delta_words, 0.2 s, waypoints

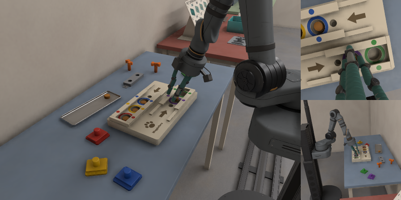R 96 497 821, -31 94 18, 5 -17 98, 31. Base. Camera 555, 0 54 84, 100 0 0

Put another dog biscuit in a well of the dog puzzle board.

R right 1 down 7 near 1 tipaway 0 open 7 B500500500
